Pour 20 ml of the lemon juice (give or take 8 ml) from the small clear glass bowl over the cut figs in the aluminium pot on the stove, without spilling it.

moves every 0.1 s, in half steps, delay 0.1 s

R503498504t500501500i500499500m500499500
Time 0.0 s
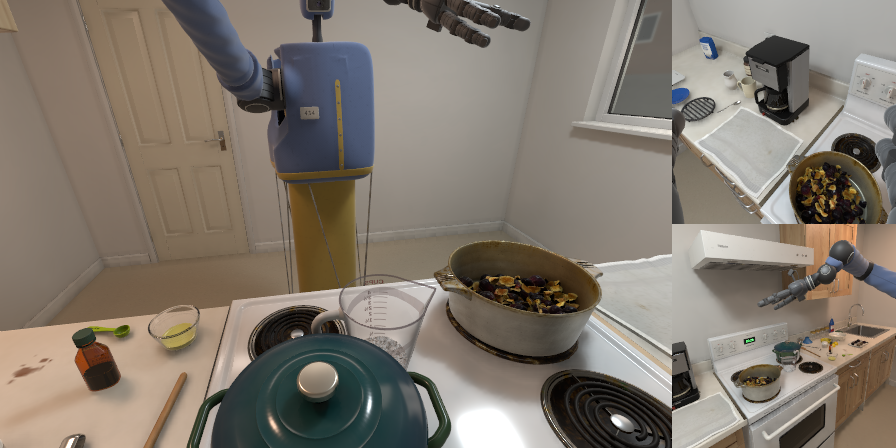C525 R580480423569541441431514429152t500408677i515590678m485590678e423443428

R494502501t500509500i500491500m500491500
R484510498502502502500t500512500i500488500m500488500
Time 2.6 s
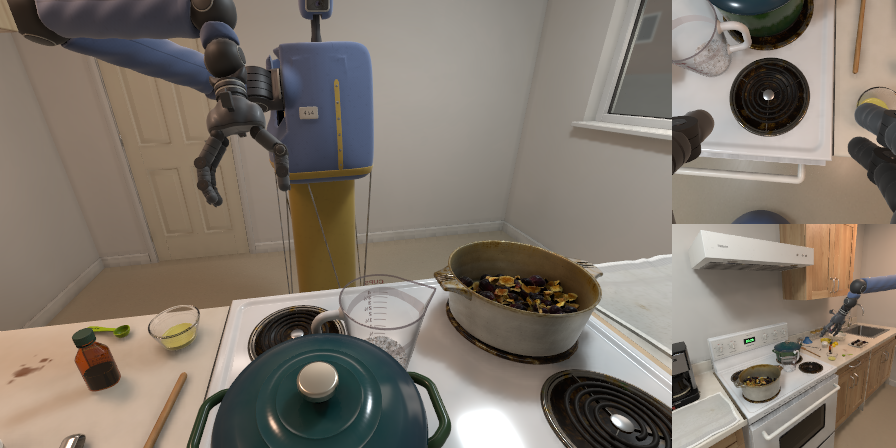C525 R454547392516587453401511488112t500432677i515566678m485566678e338459456

R404560478510516511500e463526524
R408562477507514509500e470510527
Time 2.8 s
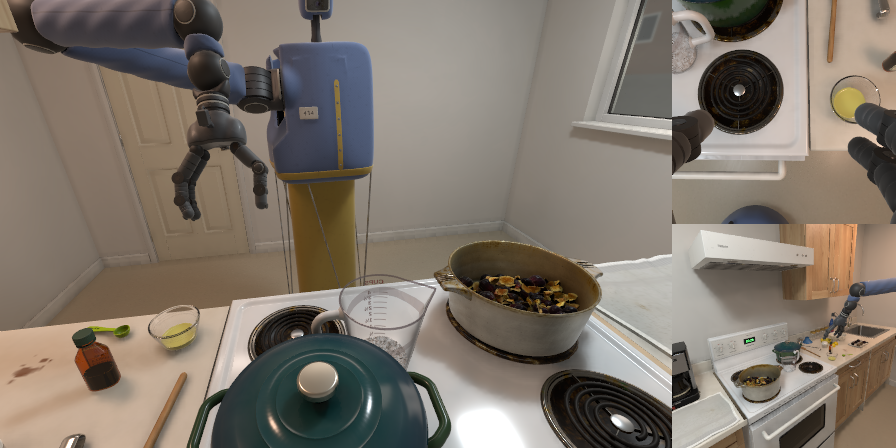C525 R443554389510589456401508494112t500432677i515566678m485566678e334463458

R414564476505514509500e473516520
R420570476505514509500e477534509
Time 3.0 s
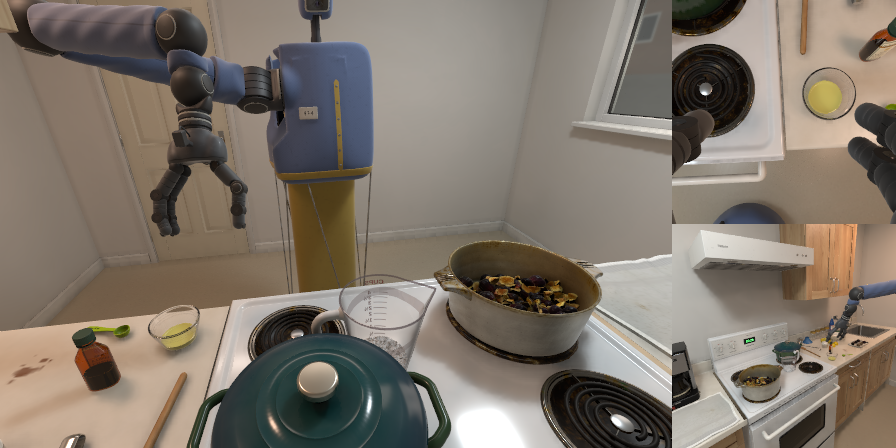C525 R432562386505590458400506499112t500432677i515566678m485566678e331464461

R428578476505512507500e482544503
R444580480503508506500e490542498
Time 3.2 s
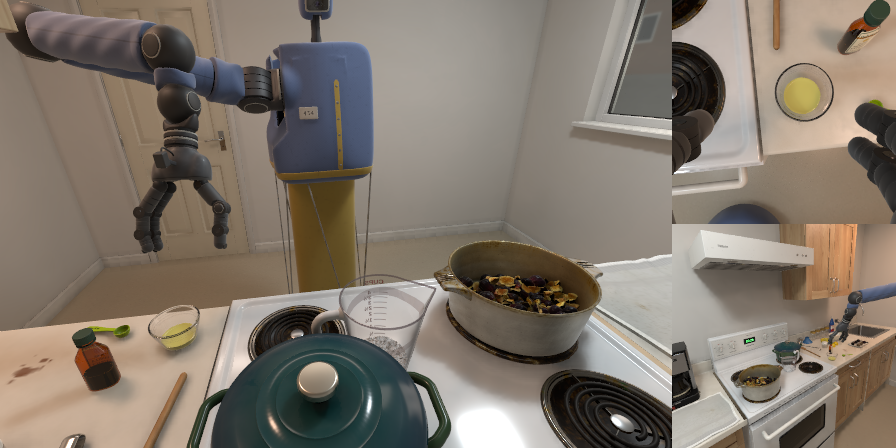C525 R423571383501592460400503504112t500432677i515566678m485566678e329467462

R465564485501506504500
R487542492
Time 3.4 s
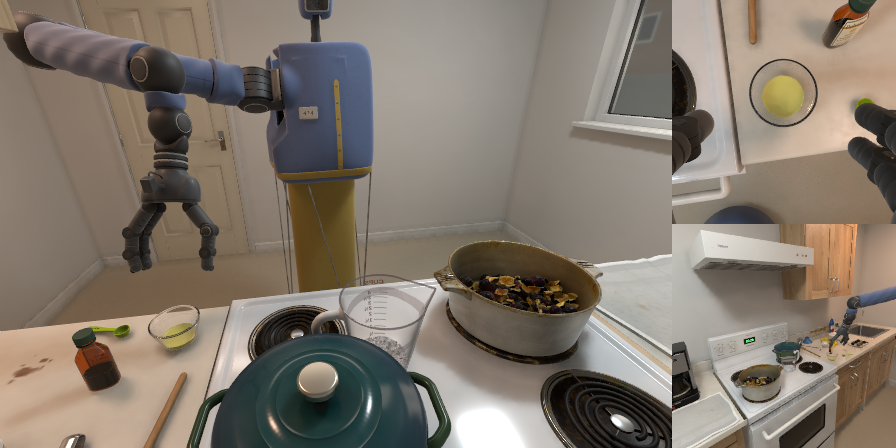C525 R417580381498592461400501507112t500432677i515566678m485566678e327471462

R498522498
hold
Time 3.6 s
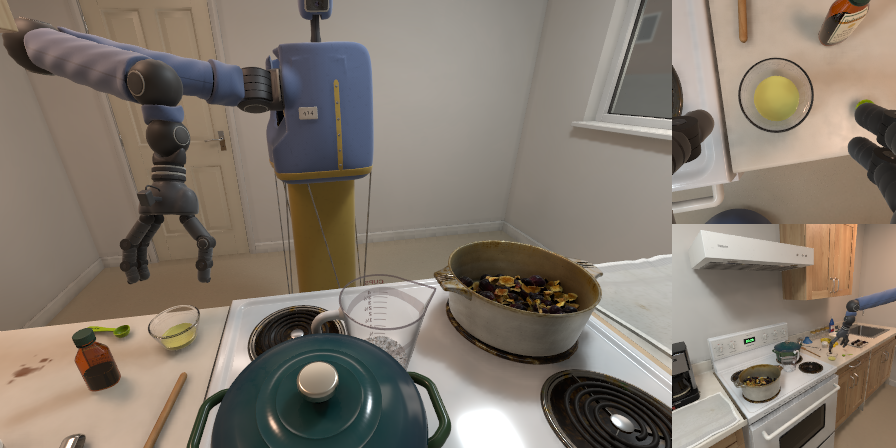C525 R416584380497592461400500508112t500432677i515566678m485566678e327474461

hold
hold
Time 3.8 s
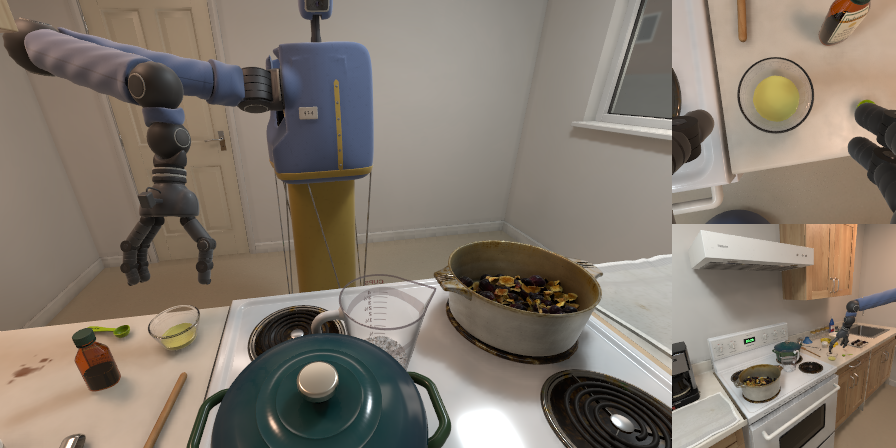C525 R416584380497592461400500508112t500432677i515566678m485566678e327475461

hold
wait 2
R505494503
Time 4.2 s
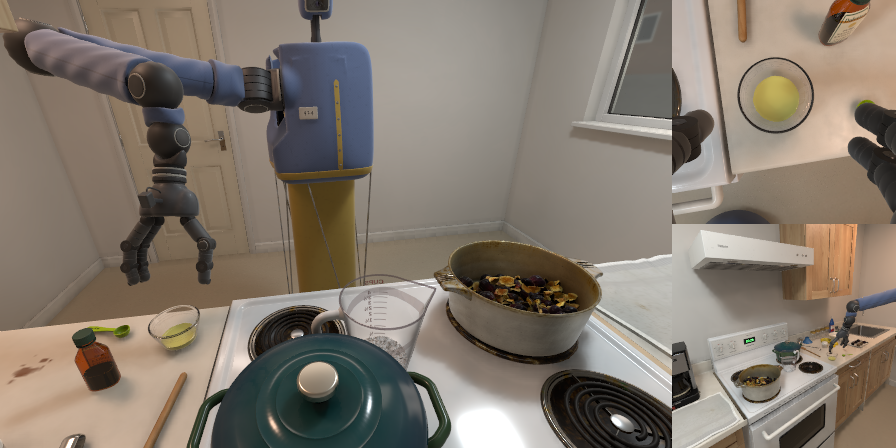C525 R416584380497592461400500508112t500432677i515566678m485566678e327475461

hold
R505496503
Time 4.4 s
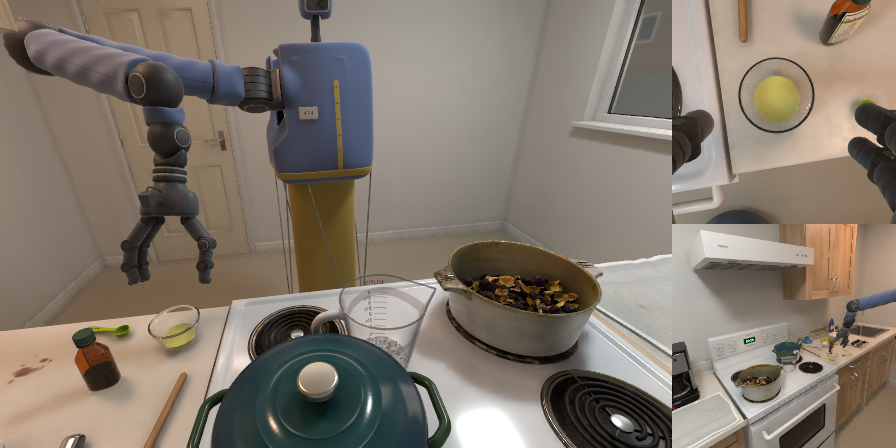C525 R416584380497592461400500508112t500432677i515566678m485566678e327475461

hold
hold
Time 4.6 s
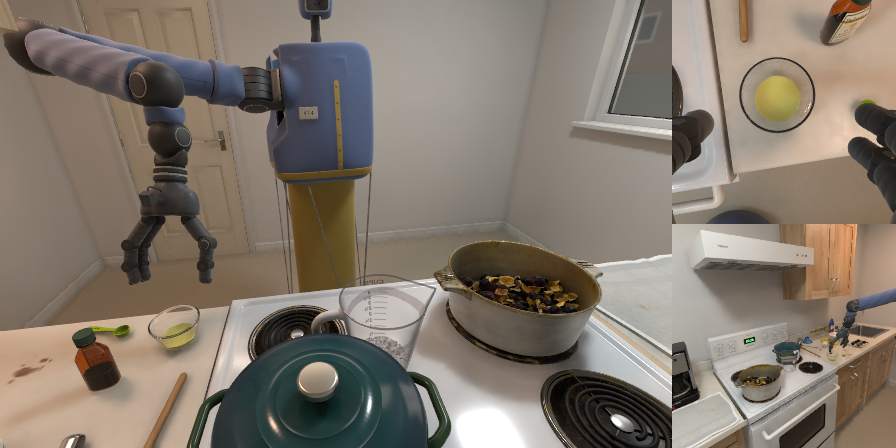C525 R417584380497592461400500508112t500432677i515566678m485566678e327474461

R504506497
R507516491
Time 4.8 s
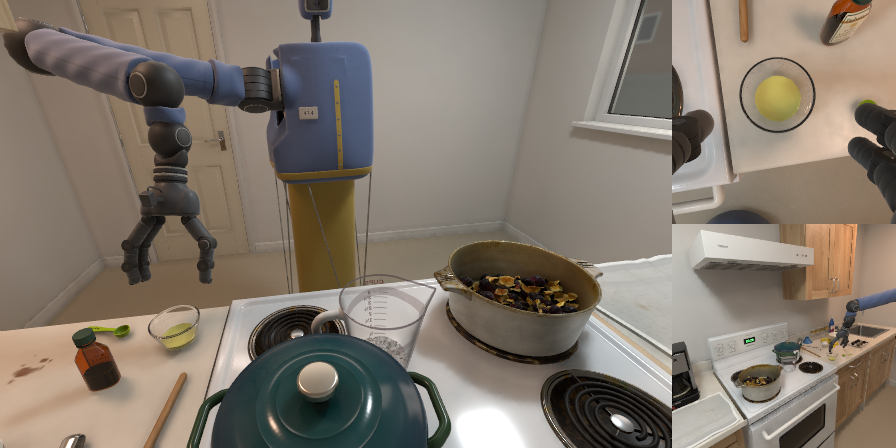C525 R417584380497592461400500508112t500432677i515566678m485566678e327474461

R509532480500500502500
R510546472
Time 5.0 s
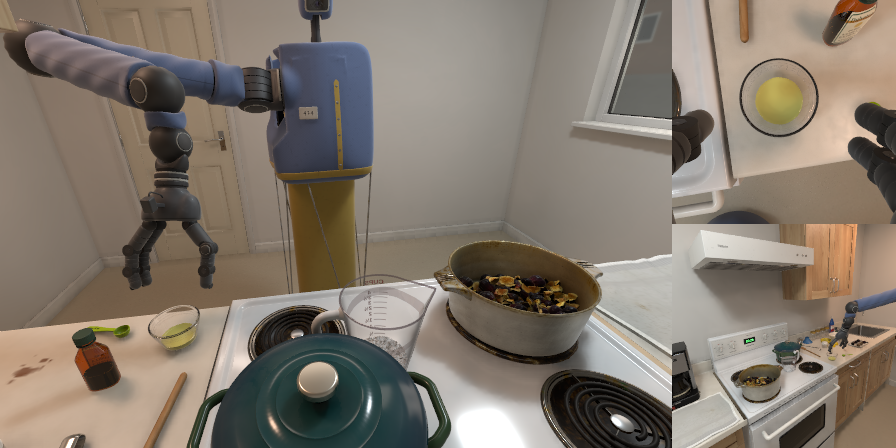C525 R417587378497592461400500508112t500432677i515566678m485566678e328475460

R508556471
R502556473500500500500e513528480
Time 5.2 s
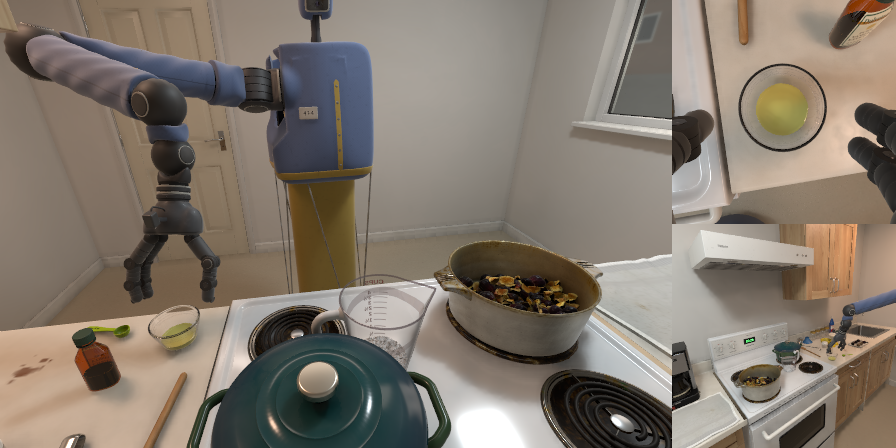C525 R418593374496592462400499508112t500432677i515566678m485566678e331478456

R501554478e511528482
R501544482t500506500i500497500m500497500e508526487
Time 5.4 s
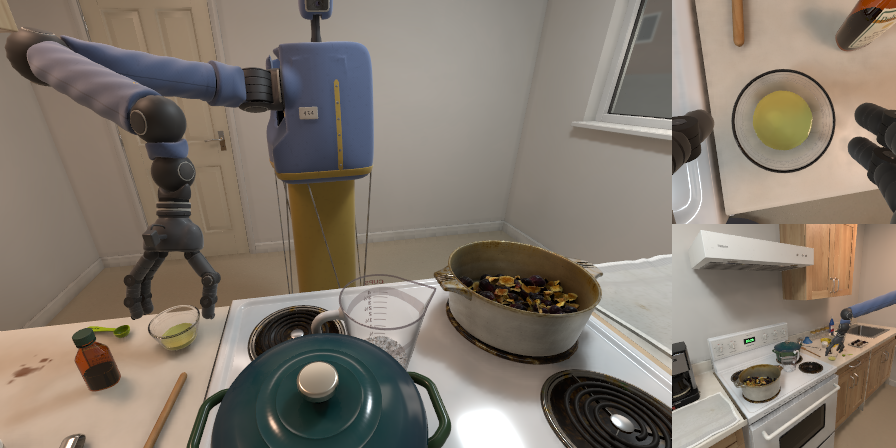C525 R418600371496592462400499508112t500432677i515566678m485566678e333480453

R498532488t500507500i500496500m500496500
R501518494
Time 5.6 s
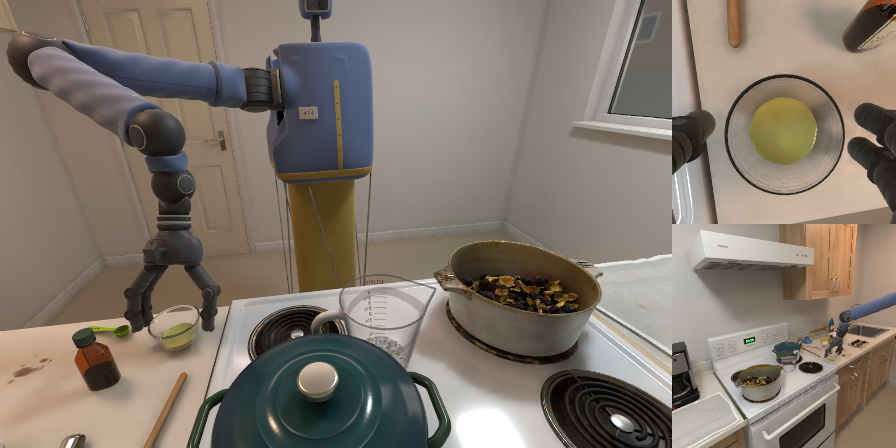C525 R418605369496592462400499508108t500435677i515565678m485565678e334483452

R502508500t500502500i500496500m500496500
Ri500496500m500496500
